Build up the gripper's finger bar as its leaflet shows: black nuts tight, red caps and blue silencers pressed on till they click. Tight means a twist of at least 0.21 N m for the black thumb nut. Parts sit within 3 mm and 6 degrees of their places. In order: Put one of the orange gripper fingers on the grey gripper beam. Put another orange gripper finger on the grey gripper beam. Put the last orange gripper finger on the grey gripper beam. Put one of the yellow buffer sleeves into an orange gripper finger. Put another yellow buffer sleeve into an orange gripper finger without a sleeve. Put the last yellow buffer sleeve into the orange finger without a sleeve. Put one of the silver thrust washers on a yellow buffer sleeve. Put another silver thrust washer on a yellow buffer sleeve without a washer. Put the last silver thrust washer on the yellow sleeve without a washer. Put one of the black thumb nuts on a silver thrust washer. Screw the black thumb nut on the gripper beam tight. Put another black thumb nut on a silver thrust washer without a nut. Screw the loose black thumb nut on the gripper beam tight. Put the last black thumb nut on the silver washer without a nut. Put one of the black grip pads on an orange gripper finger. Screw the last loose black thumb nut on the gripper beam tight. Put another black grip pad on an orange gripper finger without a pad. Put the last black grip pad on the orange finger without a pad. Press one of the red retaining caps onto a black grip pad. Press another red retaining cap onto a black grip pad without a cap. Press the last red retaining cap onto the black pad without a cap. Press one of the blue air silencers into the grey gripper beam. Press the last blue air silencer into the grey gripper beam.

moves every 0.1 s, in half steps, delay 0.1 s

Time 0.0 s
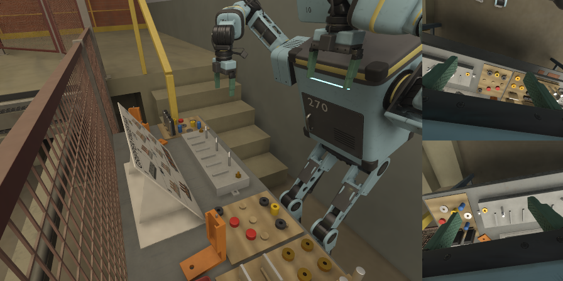C532 R510578480499600500544500410110e542506548 L578548406499600500545500411110e605517337

hold
R500502500 L500502500
R500504500e497490497 L500504500e501496497
Re495480493 Le505488496
Re495470491 Le509480496
Re494468490 Le509480496
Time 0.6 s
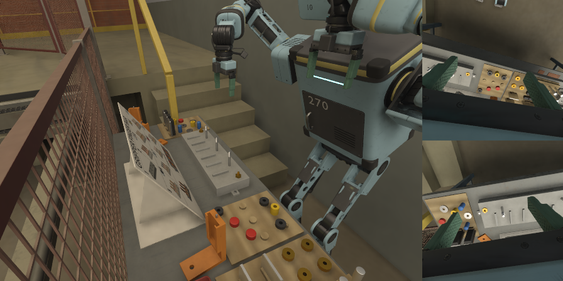C532 R510579480499600500544500410110e541502548 L579548406499600500545500411110e606515336

Re496466489 Le512476498
R500502500e496468489 Le513478499
R500498500e498472490 L500500500e513480499
Re500478494 L500498500e511484500
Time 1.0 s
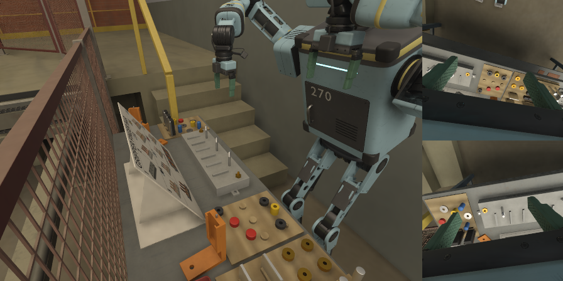C532 R510578480499600500544500410110e541495545 L578548406499600500545500411110e609510336

R500500500 Le506492500
hold
hold
hold
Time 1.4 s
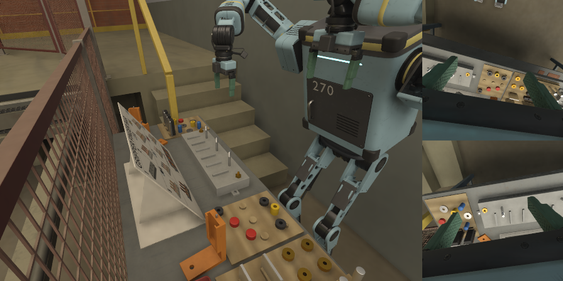C532 R510579480500600500544500410110e540494545 L578549406500600500545500411110e609509336

hold
hold
R500500500 B502498500
B508493498
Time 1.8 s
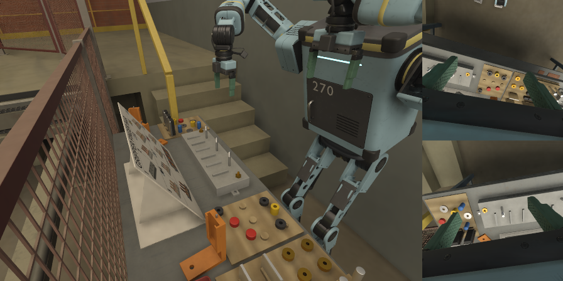C532 R510578480499600500544500410110e540494545 L578548406499600500545500411110e609509336

B517486496
B525479494
B532473492
B536469491
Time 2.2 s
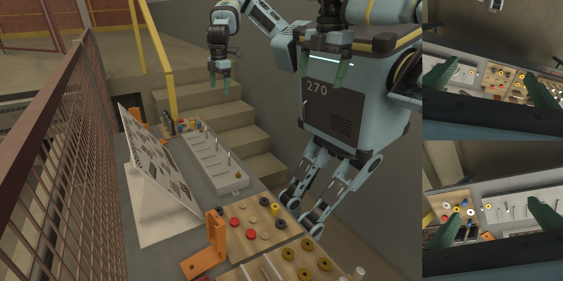C532 R500578484499600500543501410110e529494549 L568548409499600500544500410110e594509340

B539467490
B539467490
B538468491
B534472492
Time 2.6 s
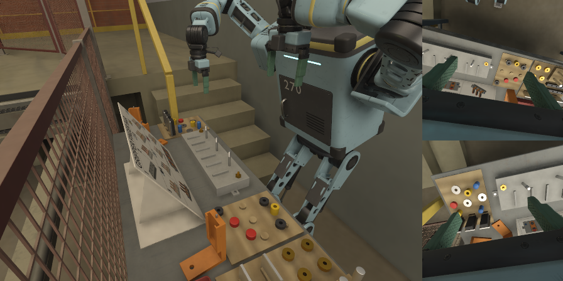C532 R479579494499600500540500409110e510494558 L544548416499600500541500409110e570509346

B528476493
B521482495
B513489497
hold
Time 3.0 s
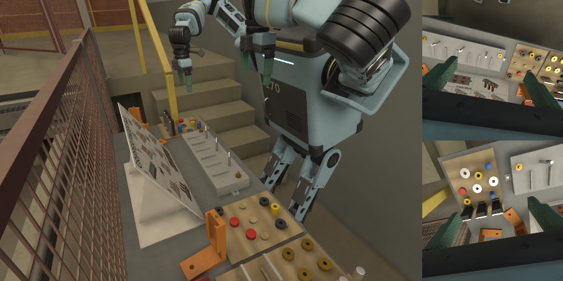C532 R465579501500600500539500408110e500494563 L529548422500600500539500408110e555509350

hold
hold
hold
hold
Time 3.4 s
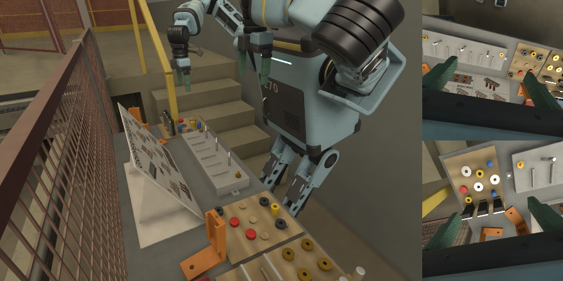C532 R465578500499600500539500408110e500494563 L530548421499600500539500408110e555509350

hold
hold
hold
hold
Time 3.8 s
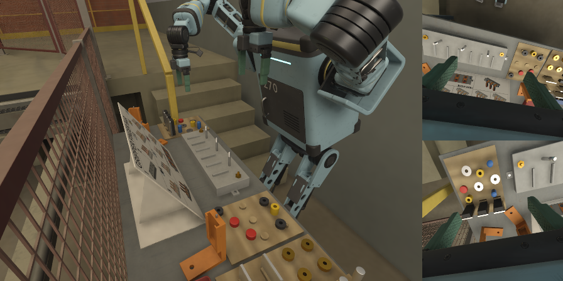C532 R465578501499600500539500408110e500494563 L529548422499600500539500408110e555509350

R499500503
R498500505500502500500
R497496510500504500500
R496494517499506503500
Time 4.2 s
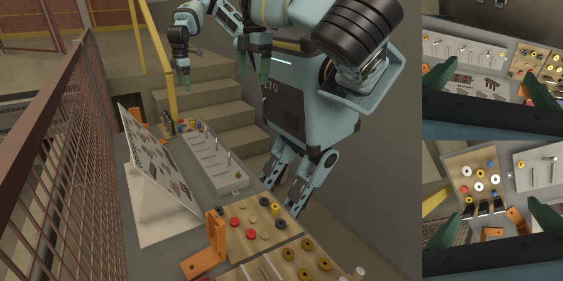C532 R465578501499600500538500407110e500494564 L529548422499600500539500408110e555509350

R495492521499508503500
R495492526498510501500
R493492531496512501500e520500524
R493492533497514503500
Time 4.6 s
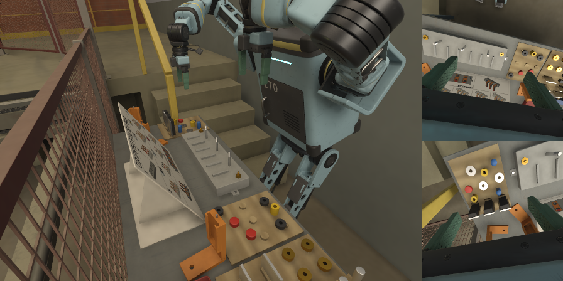C532 R463577506498600499531499405110e504495569 L529548422499600500539500408110e555509350

R497490536497514503500
R498492539496516501500
R497492542496518500500
R499494543494518500500e531516537
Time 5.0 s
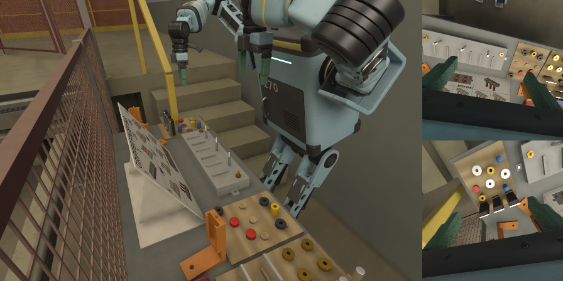C532 R463575515496600496520497402110e509497577 L529548422499600500539500408110e555509350

R501498542492518501500e535518540
R507500540491518499500
R508500538491518499500
R509508535490518497500
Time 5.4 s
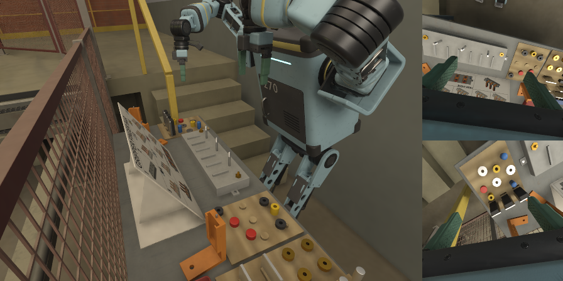C532 R463574524495599490506490401110e516503587 L529548422499600500539500408110e555509350

R509510529490516495500
R512514521487514494500e521548539
R515518516487514494500e520558540
R516520509487512494500e515558533
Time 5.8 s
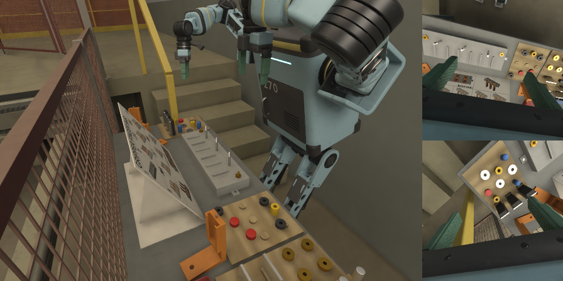C532 R466577529497598481494481402110e521513595 L529548422499600500539500408110e555509350

R515522499486510492500e509560529
R515522490484508491500e505560524
R516524481486504491500e496564519
R517522472486500492500e490566512
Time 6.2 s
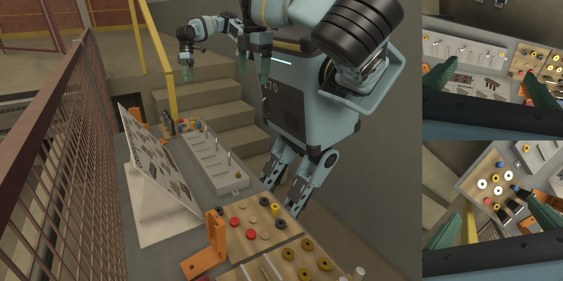C532 R469582529501595470486470406110e522527600 L529548422499600500539500408110e555509350

R519522465486498492500e486566508
R518520459486496492500e478564500
R518516452488494492500e469560493
R519514448491492493500
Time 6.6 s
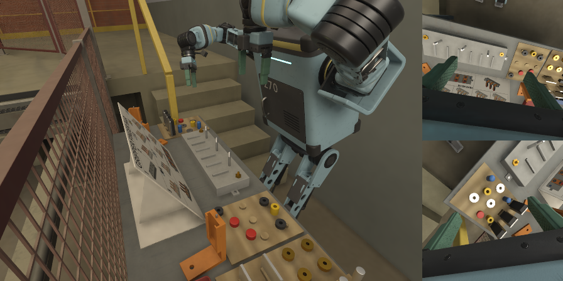C532 R473586521507592461486462409110e518540601 L529548422499600500539500408110e555509350

R519510443493488494500
R521508443496486495500e455542477
R521504443497484497500e452532471
R523500442497484499500e454524470
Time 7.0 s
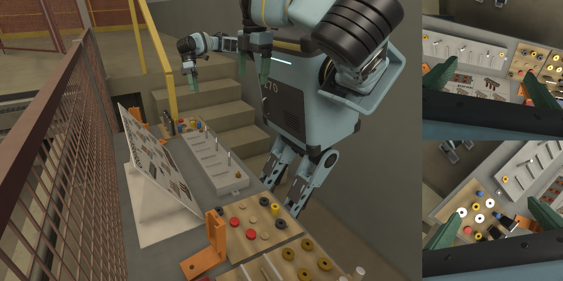C532 R477588508515589458492458409110e508549596 L529548422499600500539500408110e555509350

R523502444500484500500e453518467
R521496449503482501500e451508461
R523496453505482502500e450500459
R521496455508482503500e452492458
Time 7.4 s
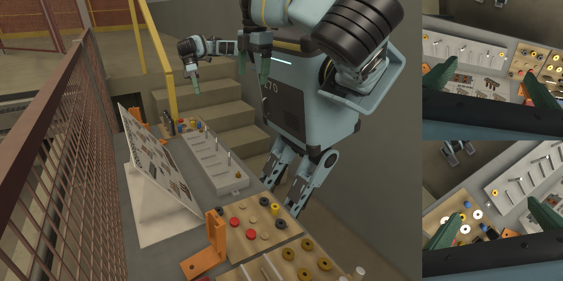C532 R482588496520590461504459409110e498551587 L529548422499600500539500408110e555509350

R522496462508482505500e456488457
R519494467509484507500e460482457
R517496472512484508500e462478461
R515494477512486510500e466474462
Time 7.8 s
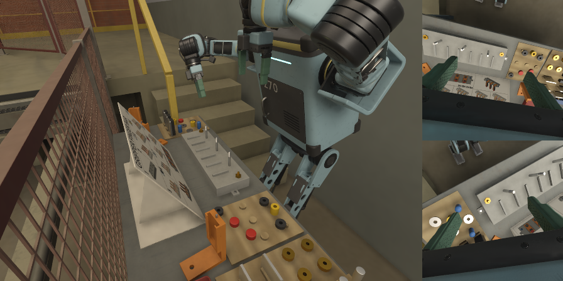C532 R487587488521593470518466407110e489548578 L529548422499600500539500408110e555509350

R512496480512488510500e471470464
R511496485512488510500e476466464
R509496490514490509500e478464466
R505496492513490512500e481466469
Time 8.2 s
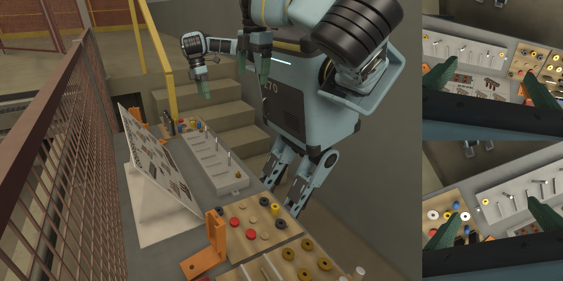C532 R489586484515597481529477407110e483541570 L529548422499600500539500408110e555509350

R504496494513492512500e485466472
R503496497512494510500e489464470
R500496500510494509500
R498496501510494509500e494472479
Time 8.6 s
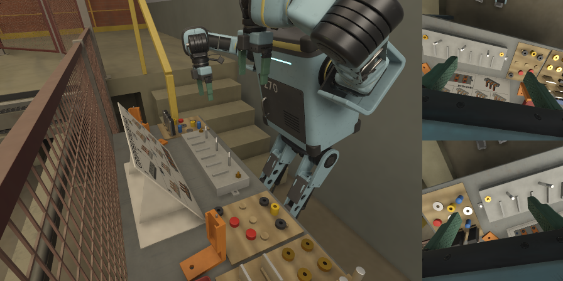C532 R490585483508599491535489407110e480534564 L529548422499600500539500408110e555509350

R500498500510496509500
R500496500507498508500e497476486
R499498503507498506500
R499498503504498505500e501482491
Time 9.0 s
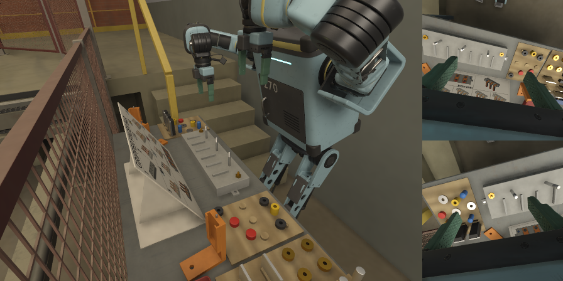C532 R490585483502600498538497408110e479529561 L529548422499600500539500408110e555509350

R498498501503498503500
hold
R500500500
hold
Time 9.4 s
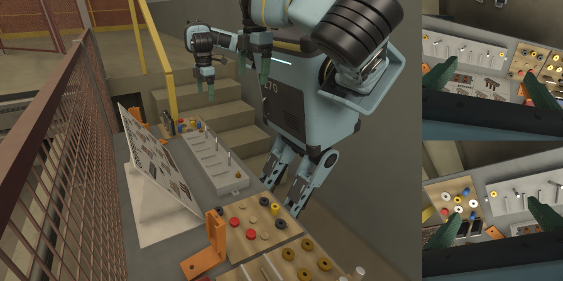C532 R490584484500600500539500408110e479527560 L529548422499600500539500408110e555509350

hold
R477502502500514500460 L492512479500520500460
R451506506500530500460 L481524456500544500460
R426510507500546500463 L472536432500564500460
R409510509500556500500 L466542417500578500473
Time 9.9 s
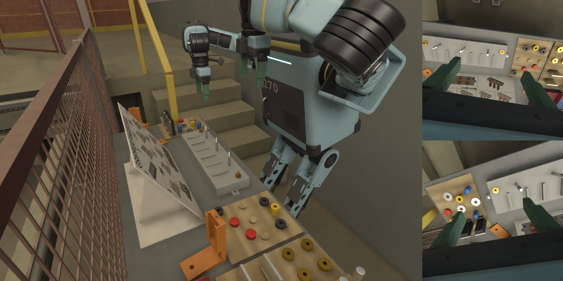C532 R483585485500600500525500403081e480529562 L526552416499600500518500402086e557517345

R406512511500560500500 L464548413500584500500e530572454
R407512510500558500500 L465546415500584500500e532562462
R408510512501556502500 L468542416500582500500e532552471
R408512512501556502500 L466544417500582500500e529548476
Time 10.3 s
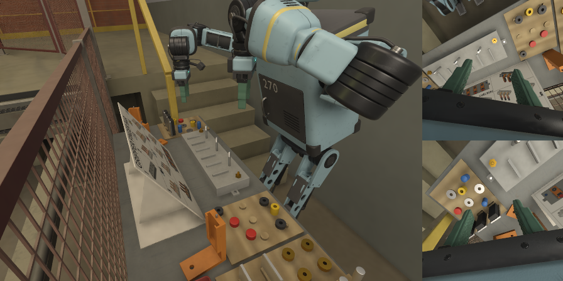C532 R462588487501600500481500402066e479531562 L518561397500600501458501409066e563531336

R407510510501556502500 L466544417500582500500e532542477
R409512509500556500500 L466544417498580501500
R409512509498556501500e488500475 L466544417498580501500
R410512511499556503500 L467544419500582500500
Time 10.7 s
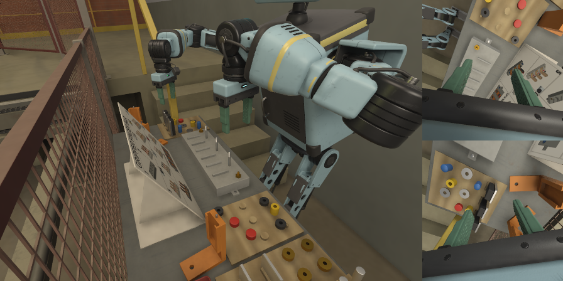C532 R442590490501600500442501418066e477532557 L511571379500600501414500449066e569540332

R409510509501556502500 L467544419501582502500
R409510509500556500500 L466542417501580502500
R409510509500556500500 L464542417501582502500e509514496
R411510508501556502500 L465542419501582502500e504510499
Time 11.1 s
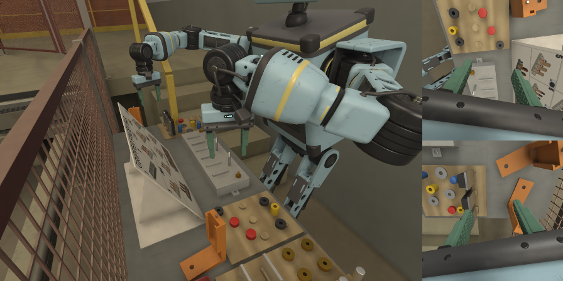C532 R423593492501600500413501450066e473534547 L504580360501600501400501508066e572546331

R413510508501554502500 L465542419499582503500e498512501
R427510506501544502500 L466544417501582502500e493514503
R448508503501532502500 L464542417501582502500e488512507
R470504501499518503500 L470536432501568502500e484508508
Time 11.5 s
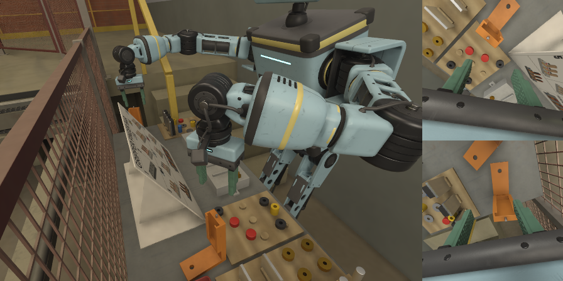C532 R406595494501600500401501485066e470537534 L496589342501600501423500564066e571548331

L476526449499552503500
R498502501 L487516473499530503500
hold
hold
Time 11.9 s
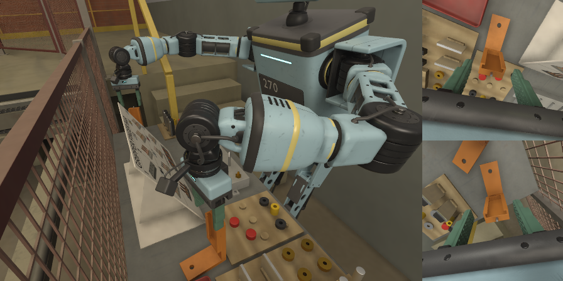C532 R403595495500600500401500490066e470537532 L492594333500600500448500585066e569549332

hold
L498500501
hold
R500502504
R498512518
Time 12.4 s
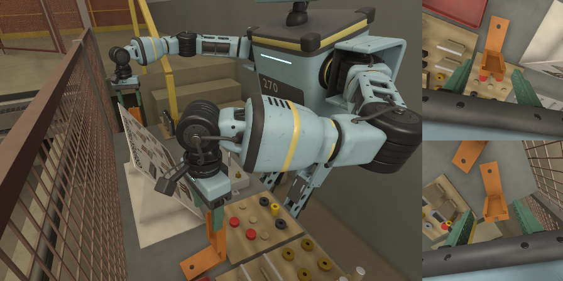C532 R403595495500600500401500490066e470537533 L492594333500600500448500585066e569549332

R496524529
R496534534500502500500
R497540527
R498546516
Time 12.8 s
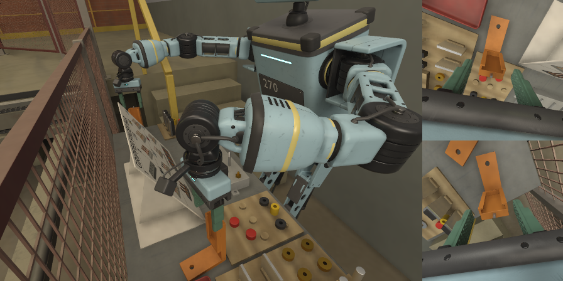C532 R402602501500600500400500490066e471541537 L492594333499600500448500585066e569549332

R500548504
R499540498
R500528500
R500512500
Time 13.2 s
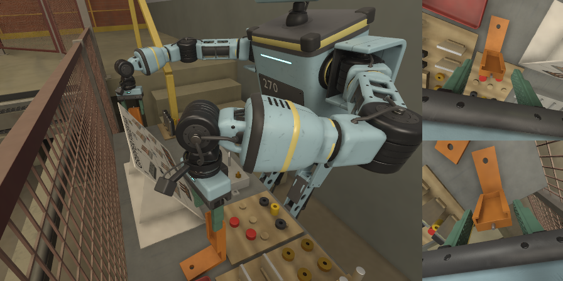C532 R402611502500600500400500490066e470545537 L492594333500600500448500585066e569549332

hold
R500500500500500500460
R500500500499500498460
R500500500499500498460
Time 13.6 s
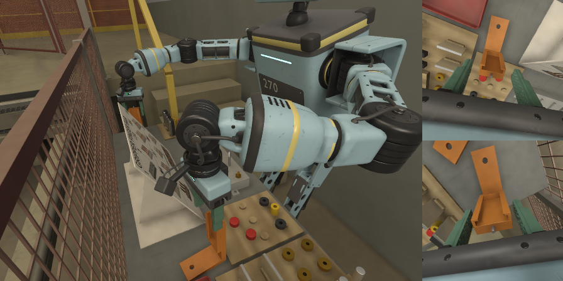C532 R402611502500600500400500490050e470545536 L492594333499600500448500585066e569549332

R500500500500500500460
R500500500500500500490
R500500500500500500490
R500500500500500500490
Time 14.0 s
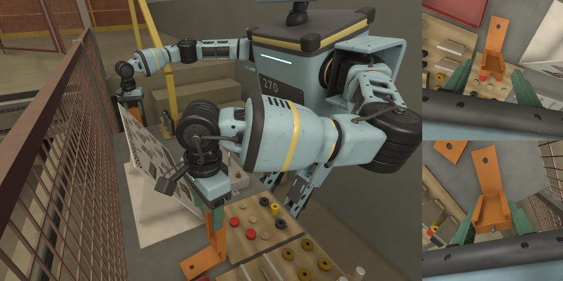C532 R402611502500600500400500490050e470545536 L492594333499600500448500585066e569549332

hold
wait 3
R500482500 L509516507500502500500
R500464500 L518536514
R499440498 L518550513500502500500
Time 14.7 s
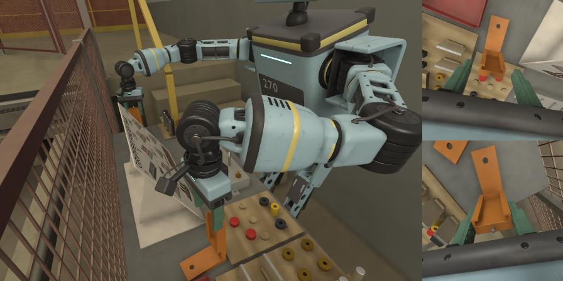C532 R402609502500600500400500490050e470544537 L493597334500600500449500586066e571551331

R503428497500498500500e501460502 L514556508
R508434493500490500500 L505550502
R518452487500478500500 L502540499
R537468475500456500500 L500520500
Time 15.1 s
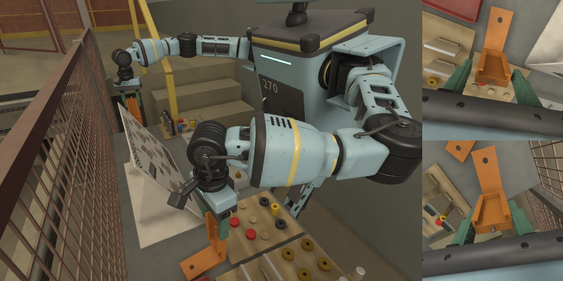C532 R404596501500600500401500485050e471537538 L495608335500600500449500586066e573556331

R554480462500436500500 L503508501500502500460
R564486454500424500500e507488525 L503500501500500500460
R568486453498420501500e506486521 L502500499500500500460
R569484450498418501500e506486517 L499500498500500500490
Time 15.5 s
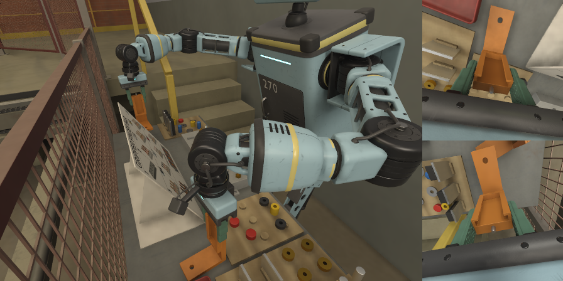C532 R415592492500600501420500440050e473534544 L495609336500600500449500586050e573556331

R569486452500418500500e503490507 L500500500500500500490
R572484447499416498500e502490499 L500500500500500500490
R574484446499418498500e500490494
R577482443500424500500e499486487
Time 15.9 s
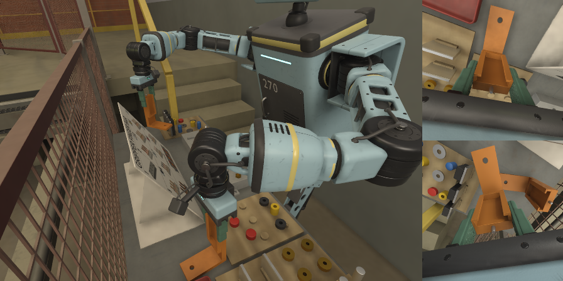C532 R430589481500600500471500404050e473531545 L495609336500600500449500586050e573556331

R581484439500430500500
R579480433499440498500
R579482433499452498500
R577482434500464500500
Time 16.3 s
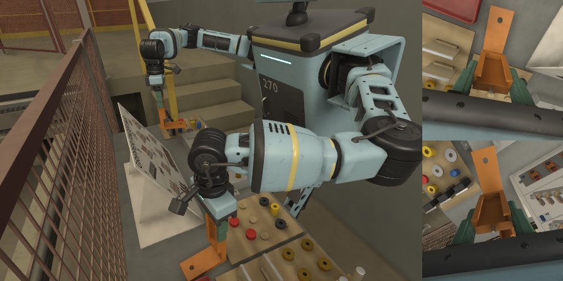C532 R448586467500600500520500402050e472530539 L495609336500600500449500586050e573556331

R579480431500472500500e497480448
R576480430500482500500e499478442
R576482430500490500500e500482438
R574482431e503482435
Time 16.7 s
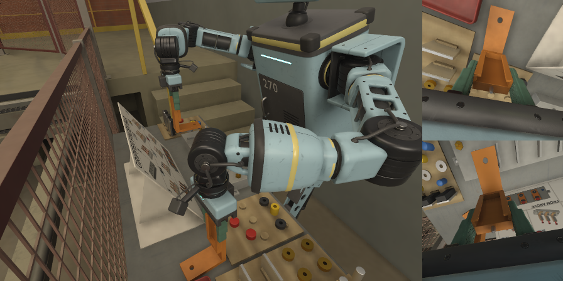C532 R464582452499600500538500408050e472526527 L495609336500600500450500586050e573556331

R572482432e506484431
R566482436e510484436
R555492447e509490445
R536504465e506498461
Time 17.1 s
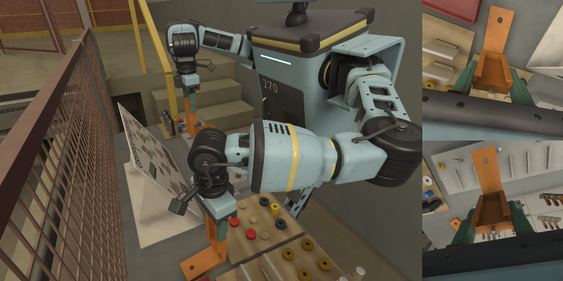C532 R479579438499600500539500408050e474523513 L495609336500600500450500586050e573556331

R520518484e501508480
R506512493e500504494
Re499502498
R500496500
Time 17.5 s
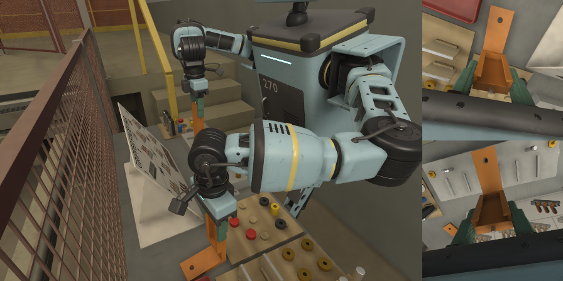C532 R483582434500600500539500408050e474524510 L495609336500600500450500586050e573556331

hold
hold
R500502500
R500508500
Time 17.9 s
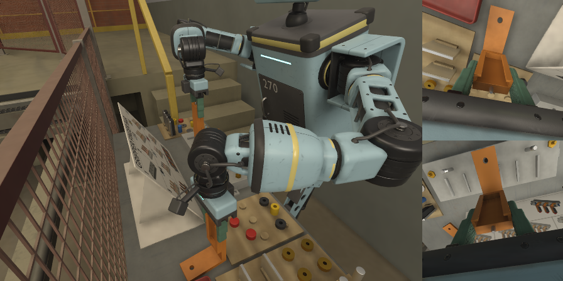C532 R483582434500600500539500408050e474524510 L495609336500600500450500586050e573556331

R500510500
R500508500
R501508502
R501508502
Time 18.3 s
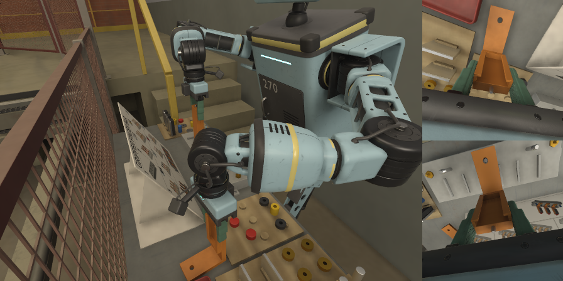C532 R483585434500600500539500408050e473525510 L495609336500600500450500586050e573556331

R500508500
hold
hold
hold
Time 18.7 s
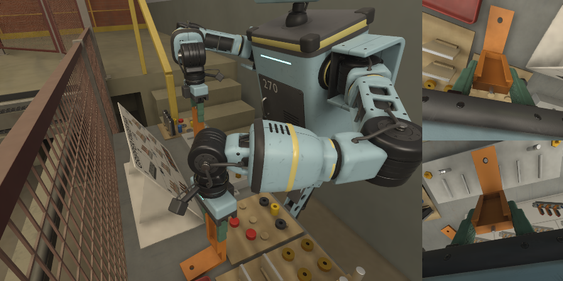C532 R483586434500600500539500408050e473526510 L495609336500600500450500586050e573556331

R500516500
R500538500
R501550502
R500546500
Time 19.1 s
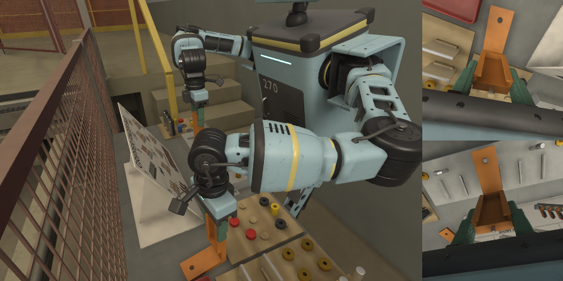C532 R483594434499600500539500408050e472530510 L495609336500600500450500586050e573556331

R500540500e499516496
R500530500e499512496
R500514500e499506498
Re500502500
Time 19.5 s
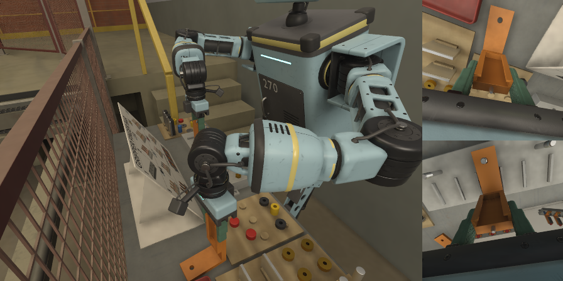C532 R483601434500600500539500408050e472533509 L495609336500600500450500586050e573556331

hold
hold
R502502499499500498515
R500500500499500498512
